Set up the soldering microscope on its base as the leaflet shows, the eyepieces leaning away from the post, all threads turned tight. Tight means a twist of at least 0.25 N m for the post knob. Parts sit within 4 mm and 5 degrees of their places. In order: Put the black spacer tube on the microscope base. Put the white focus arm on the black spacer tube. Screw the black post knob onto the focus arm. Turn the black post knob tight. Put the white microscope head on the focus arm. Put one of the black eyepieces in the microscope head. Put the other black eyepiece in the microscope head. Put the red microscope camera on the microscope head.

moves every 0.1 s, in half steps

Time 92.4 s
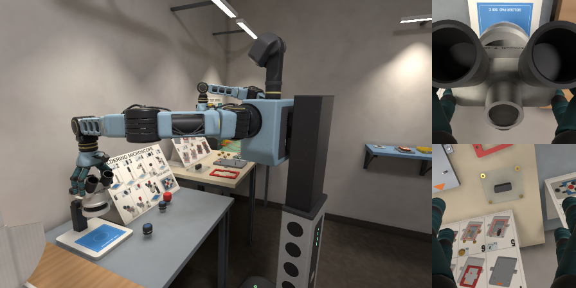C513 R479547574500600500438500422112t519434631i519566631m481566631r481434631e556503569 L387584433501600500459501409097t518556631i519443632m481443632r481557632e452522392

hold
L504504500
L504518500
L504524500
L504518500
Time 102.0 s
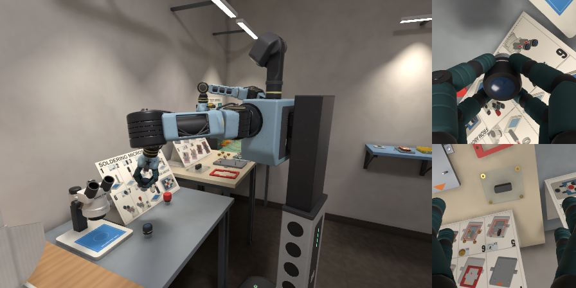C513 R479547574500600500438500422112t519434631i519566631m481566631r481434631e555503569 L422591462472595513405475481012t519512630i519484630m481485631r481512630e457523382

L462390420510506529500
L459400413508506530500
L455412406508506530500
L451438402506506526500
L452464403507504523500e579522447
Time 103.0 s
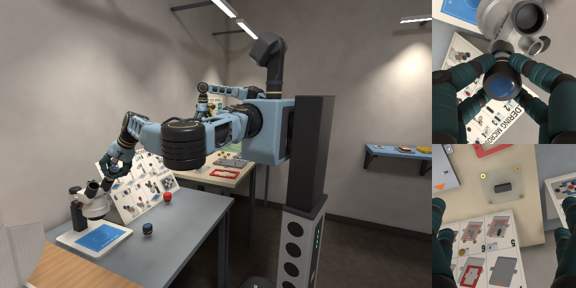C513 R479547574500600500438500422112t519434631i519566631m481566631r481434631e555503569 L406570432447581524415450484011t519512630i519484630m481485631r481512630e483527359

hold
hold
hold
hold
L504498503t499490496i501520491m501520491r501482491
Li501520491m501520491r501482491
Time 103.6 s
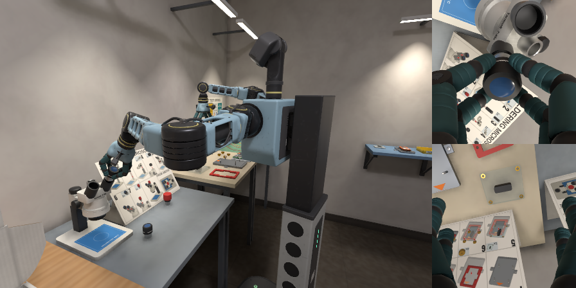C513 R479547574500600500438500422112t519434631i519566631m481566631r481434631e555503569 L406570432446581524416449483011t519512630i519484630m481485630r481512630e483527359

Li501520491m501520491r501482491
Li501520491m501519491r501482492
Li501520491m501519491r501482492
Li501520491m501519491r501482492
Li501520491m501519491r501482492
L502502504499500498500i501520491m501519491r501481491
L497508508501502497500i501520491m501519491r501481491
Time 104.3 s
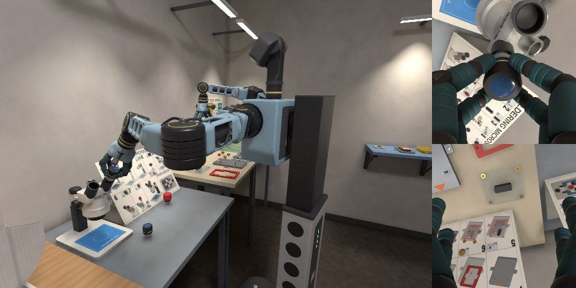C513 R479547574500600500438500422112t519434631i519566631m481566631r481434631e555503569 L406570432447581524415449483012t519512630i519484630m481485630r481512630e483527359

L495512507i501520491m501519491r501481491
L494510505i501520491m501519491r501482491
L497506504500500500500i502520491m502519491r502482491
Li502520491m502519491r502481491
Li502520491m502519491r502482492
Li502520491m502519491r502482492
Li502520491m502519491r502482492
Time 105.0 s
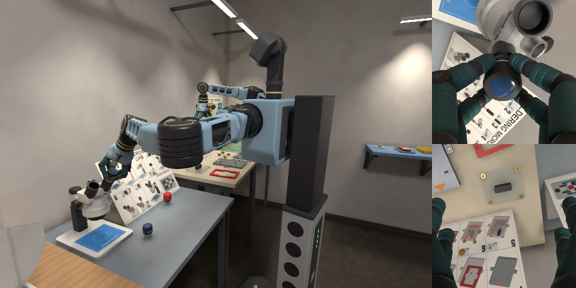C513 R479547574500600500438500422112t519434631i519566631m481566631r481434631e555503569 L404572433448582524415450484011t519512630i519484630m481485630r481513630e481527360

Li502520491m502519491r502482492
L496506502i502520491m502519491r502481491
L491514504i502520491m502519491r502481491
L489520505i502520491m502519491r502482491
L491516504i502520491m502519491r502482492
L496510502i502520491m502519491r502482492
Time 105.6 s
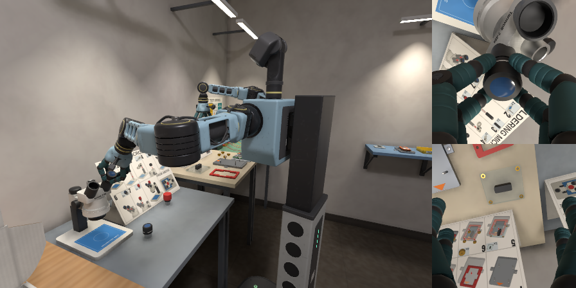C513 R479547574500600500438500422112t519434631i519566631m481566631r481434631e555503569 L402575434448582524415450484011t519512630i519484630m481485630r481513630e479526361

Li502520491m502519491r502482492
Li502520491m502519491r502482492
Lt498490496i502520491m502519491r502482492
Li502520491m502519491r502482492
Lt499492497i502515494m502515494r502486494
Lt500497499i501505498m501505498r501495498
Lt500501500i500499500m500499500r500501500
Lt500503500i500497500m500497500r500503500
Lt500505500i500495500m500495500r500505500
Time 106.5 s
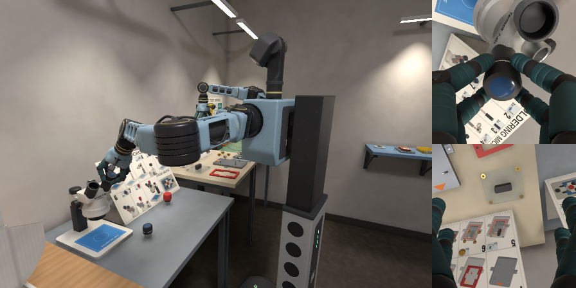C513 R480547574500600500438500422112t519434631i519566631m481566631r481434631e555503569 L402576434448582524415450484015t519514630i519482631m481483631r481514631e479526361

Lt500517500i500484500m500484500r500517500
Lt499519500i500483500m500483500r500519500
L503498501t499511500i500491500m500490500r500513500
Li500499500m500498500r500504500
Lt500499500m500502500r500499500
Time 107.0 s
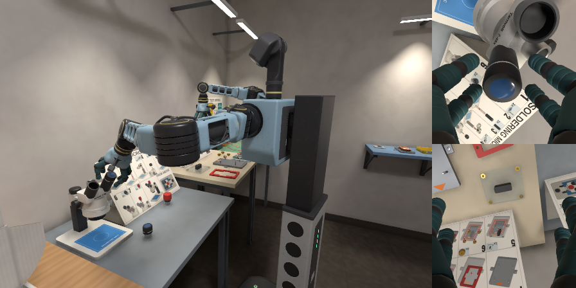C513 R479547574500600500438500422112t519434631i519566631m481566631r481434631e555503569 L402576434448582524415450484046t518531631i519469631m481469631r481531631e479526361

hold
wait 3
L515480495t500504500i500495500m500496500r500505500
L532466493499500498500
L563458497496502491500m500496500r500504500
L591466508489504483500
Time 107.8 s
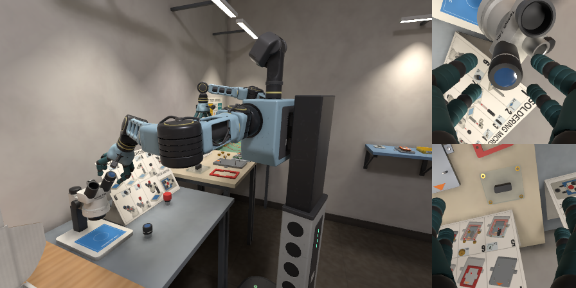C513 R479547574500600500438500422112t519434631i519566631m481566631r481434631e555503569 L406572433449582524414451484053t518534631i519466631m481466631r481534631e482526359

L602498516487504478500
L597534519485504474500
L576570518482506469500
L556592514479508463500
L539610512480508461500
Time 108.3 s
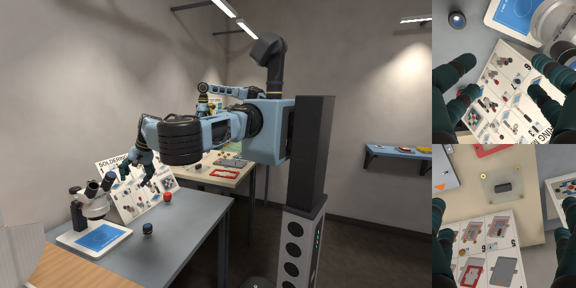C513 R480547574500600500438500422112t519434631i519566631m481566631r481434631e555503569 L424578436464592517407465491054t518535631i519465631m481465631r481535631e479525361

L529620508482508464500
L526626507483506466500
L525626505484506468500
L522618504485506470500
L518606504487506475500
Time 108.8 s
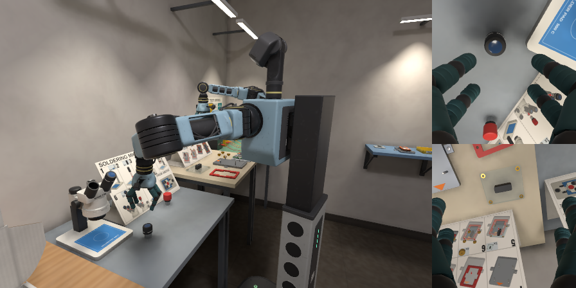C513 R479547574500600500438500422112t519434631i519566631m481566631r481434631e555503569 L431607438493600503400493500054t518535631i519465631m481465631r481535631e466526371

L513582503492504484500e458510546
L510556502
L504528500
hold
hold
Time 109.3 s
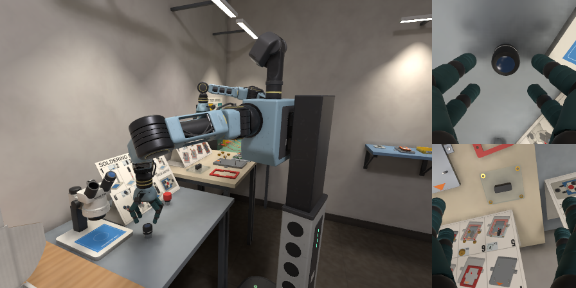C513 R479547574500600500438500422112t519434631i519566631m481566631r481434631e555503569 L432620438501600500400501502054t518535631i519465631m481465631r481535631e461527378

hold
hold
L501512502t500495500i500505500m500505500r500495500
L499528503
L501544502i500505500m500505500r500495500
L501552502501500502500t500496500i500505500m500505500r500495500
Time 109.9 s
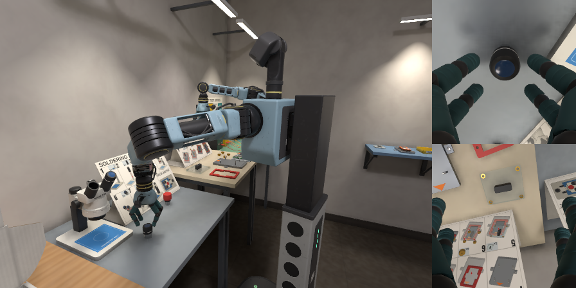C513 R479547574500600500438500422112t519434631i519566631m481566631r481434631e555503569 L432624439501600500400501502045t518530631i519469631m481469631r481531631e459528380

L503548501t500496500i500505500m500505500r500495500
L500536500t500496500i500505500m500505500r500495500
L502518499t500496500i500505500m500505500r500495500
Lt500496500i500505500m500505500r500495500
Lt500496500i500505500m500505500r500495500
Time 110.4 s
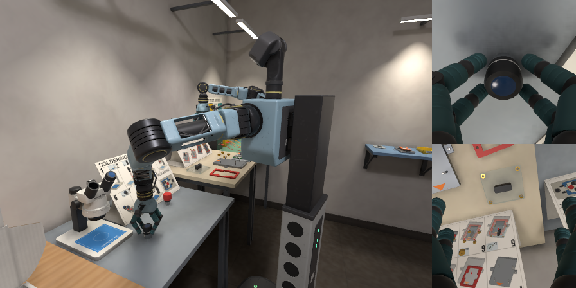C513 R479547574500600500438500422112t519434631i519566631m481566631r481434631e555503569 L432631438500600500400500502032t518524631i519476631m481476631r481524631e457530382

L503498501t500496500i500505500m500505500r500495500
Lt500496500i500505500m500505500r500495500
Lt500496500i500504500m500505500r500495500
Lt500496500i500504500m500504500r500495500
Lt500496500i500504500m500505500r500495500
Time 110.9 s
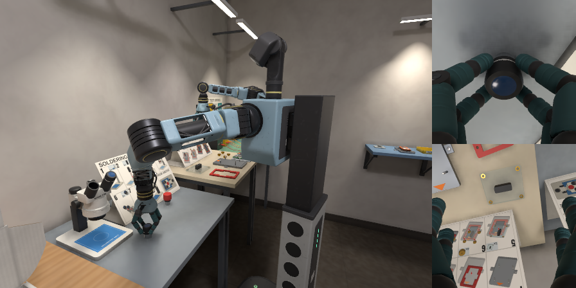C513 R479547574500600500438500422112t519434631i519566631m481566631r481434631e555503569 L432631439500600500400500502019t518518631i519482631m481483631r481517631e457530382

Lt500496500i500500501m500505500r500498500
Lt500498500i500504499m500504499r500496499
Lt500494497i500513495m500511495r500488495
Lt500489495i500521491m500519491r500480491
Lt500488495i500521491m500519491r500480491
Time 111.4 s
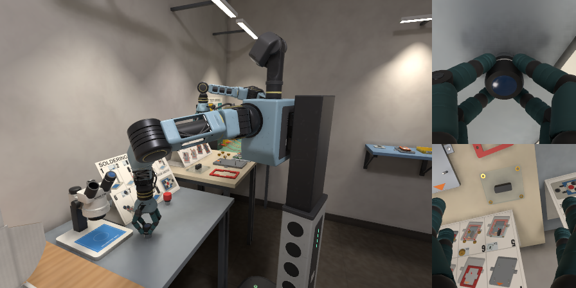C513 R479547574500600500438500422112t519434631i519566631m481566631r481434631e555503569 L432631439500600500400500502015t519516630i519485631m481487630r481513630e457530382

hold
Li500519491m500515493r500484492
L502494499t499488495
L501478497
L499456494502500504500
L495424482505502511500
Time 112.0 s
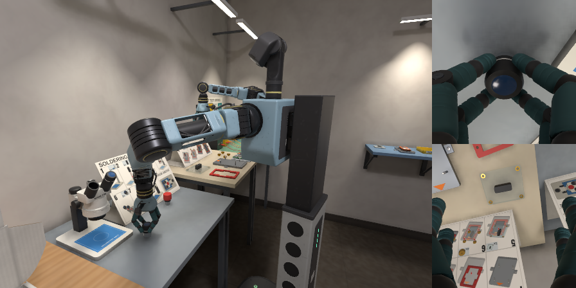C513 R479547574500600500438500422112t519434631i519566631m481566631r481434631e555503569 L432630438500600500400500502015t519515630i519485631m481489629r481512630e458530381

L490400471507506519500
L487384462509506522500
L485380461510506524500
L484380459510506524500e587494432
L484380459510506524500
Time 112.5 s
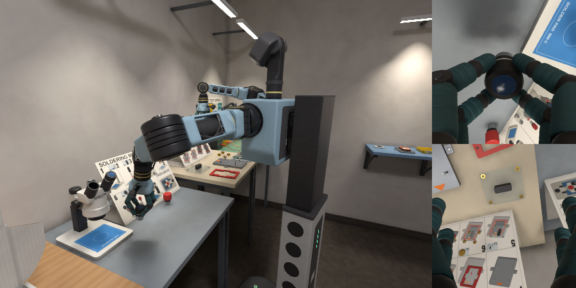C513 R480547574500600500438500422112t519434631i519566631m481566631r481434631e555503569 L428605431484598508401484505015t519515630i519485631m481489629r481512630e474525364

L482378460509506527500
L482380460509506527500
L475382459511508530500e577510466
L464386460511508530500e565516474
L442402464511508530500
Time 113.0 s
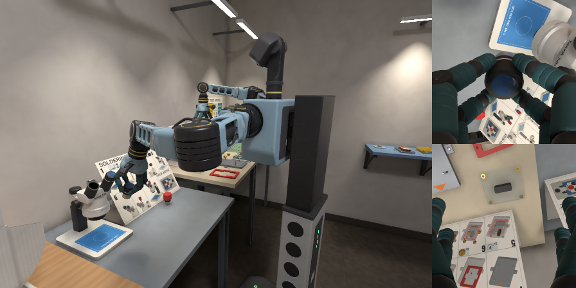C513 R480547574500600500438500422112t519434631i519566631m481566631r481434631e555503569 L422579422465592517407463508015t519515630i519485631m481489629r481512630e492527355

L422420470508506530500i501520491m501514494r501485494
L407452480507506528500
L406478491506504526500
L425496497505502520500
L448502499
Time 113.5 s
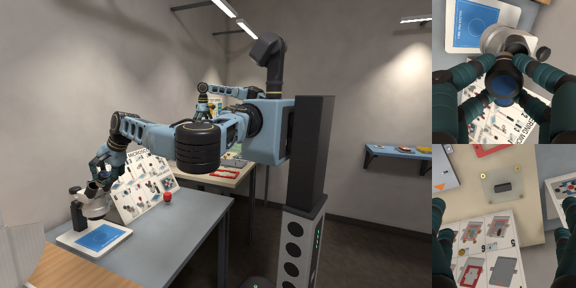C513 R479547574500600500438500422112t519434631i519566631m481566631r481434631e555503569 L404569418449583523416446509015t519515630i519485631m481489630r481512630e490527356

L473502500
hold
L500498500501500502500
hold
Li501520490m501514494r501485493
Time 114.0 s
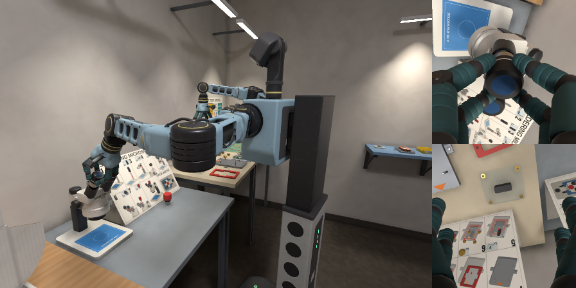C513 R479547574500600500438500422112t519434631i519566631m481566631r481434631e555503569 L400570418447582524417444509015t519515630i519485631m481489630r481512630e488527356

L503498501
L500504504
L497508508
L495512507500502500500
L496510504
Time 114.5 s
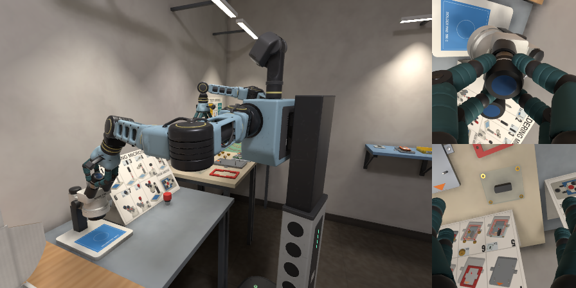C513 R479547574500600500438500422112t519434631i519566631m481566631r481434631e555503569 L399571419448582524417444509015t519515630i519485630m481489630r481512630e487527357

L499506503i501520490m501513494r501485493
L501502502
hold
Li501520490m501513494r501485493
Li501520490m501513494r501485493
L503498501i501521490m501513494r501485493
L496506502i501521490m501513494r501485493
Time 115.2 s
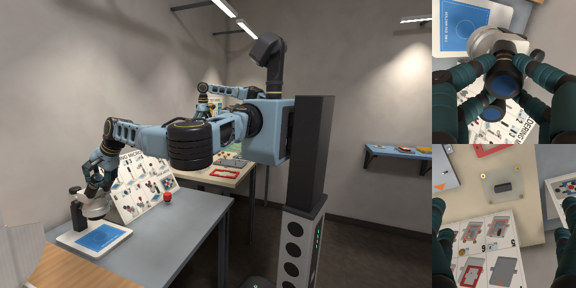C513 R479547574500600500438500422112t519434631i519566631m481566631r481434631e555503569 L398572420448582525418444509014t519515630i519485630m481489630r481512630e487527357

L491514504i501521490m501513494r501485493
L489518505i501521490m501513494r501485493
L492516506i501521490m501513494r501485493
Li501521490m501513494r501485493
L501502502i501521490m502513494r502485493
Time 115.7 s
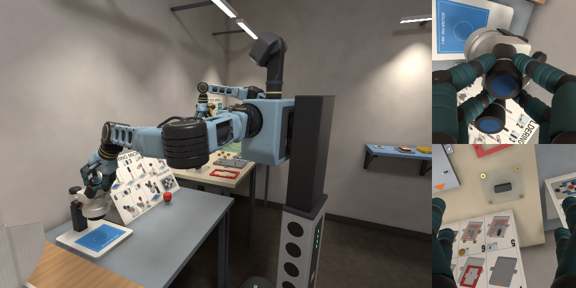C513 R479547574500600500438500422112t519434631i519566631m481566631r481434631e555503569 L396576420448581525418444509014t519515630i519485630m481489630r481512630e484526358

Li502521490m502513494r502485493
Li502521490m502513494r502485493
Li502521490m502513494r502485493
Lt499491497i501516493m501510496r501489495
Lt500497499i500506498m500503499r500496499
Lt500501500i500499500m500499500r500501500
Lt500503500i500497500m500497500r500503500
L500500500t500505500i500495500m500495500r500505500
Lt499514500i500486500m500483500r500518500
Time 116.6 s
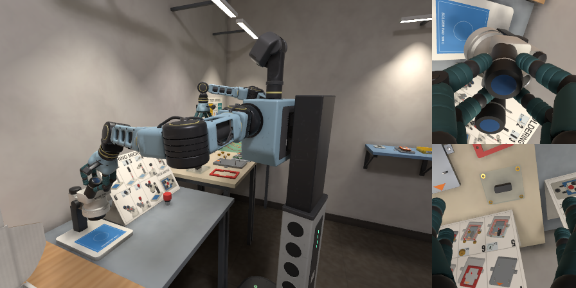C513 R479547574500600500438500422112t519434631i519566631m481566631r481434631e555503569 L396576421448582525418444509024t519520630i519480631m481484630r481516630e484526358

Lt499516500i500485500m500480500r500520500
Lt499508500i500491500m500487500r500513500
Lt500501501i500498500m500495501r500504500
Lm500500501
Lm500501501
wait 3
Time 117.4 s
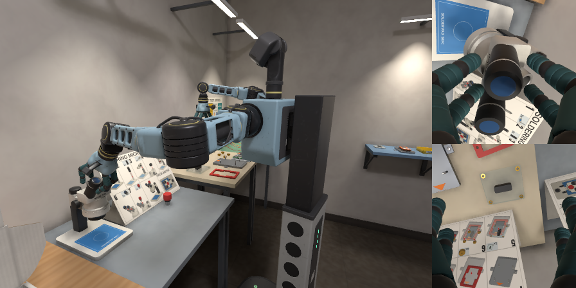C513 R479547574500600500438500422112t519434631i519566631m481566631r481434631e555503569 L396576420448582525418444509044t519530631i519470631m481470631r481530631e484526358

L514482497t500507500i500493501m500493500r500507501e509506496
L528466497499500498500e516508492
L542452521497500495500i500494500e505508497
L554450554495502489500
L556460588491502487500
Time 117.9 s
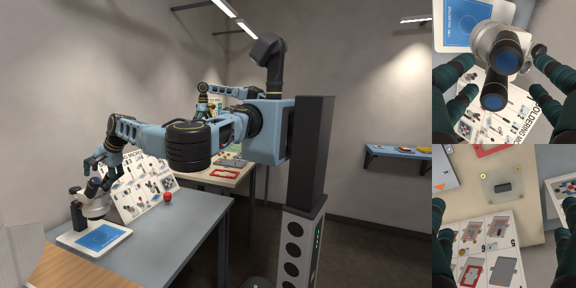C513 R480547574500600500438500422112t519434631i519566631m481566631r481434631e555503569 L400570422449583524417446510057t519537631i519464631m481464631r481537631e485527358

L555474609489504483500
L552496617489504483500
L551514615488504481500
L551534611490504480500
L549548607489504479500
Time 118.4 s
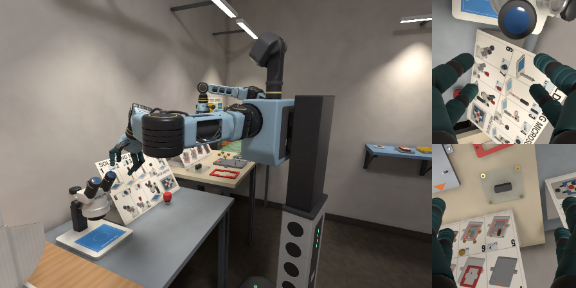C513 R479547574500600500438500422112t519434631i519566631m481566631r481434631e555503569 L413569447462591517410459516058t519537631i519463631m481463631r481537632e468523369

L547562602490504480500
L545568598490504480500
Re497502499 L544572597491504482500e438496596
L543574595491504482500
L542574593491504482500
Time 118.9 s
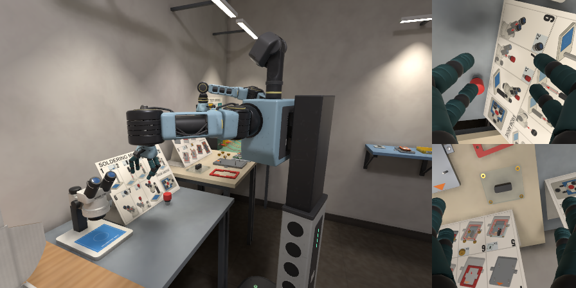C513 R479547574500600500438500422112t519434631i519566631m481566631r481434631e555503569 L422585469476597511406474521058t519537631i519463631m481463631r481537632e453522389

L542574593491504482500
L543574595493504481500
L543576595494506483500
L543576595494504483500
L541576591492504484500
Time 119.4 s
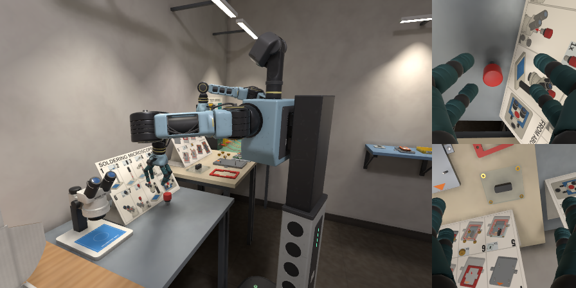C513 R479547574500600500438500422112t519434631i519566631m481566631r481434631e555503569 L431602489490599504404489525058t519537631i519463631m481463631r481537632e446527414

L538572584494504483500
L531566571495504485500
L522554547
L513542525e509518540
L504524509
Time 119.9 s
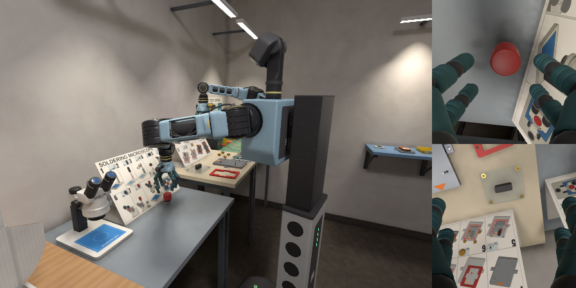C513 R480547574500600500438500422112t519434631i519566631m481566631r481434631e556503569 L437616503500600499404500528058t519537631i519463631m481463631r481537632e448535432

hold
hold
hold
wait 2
L501500497
L500500496
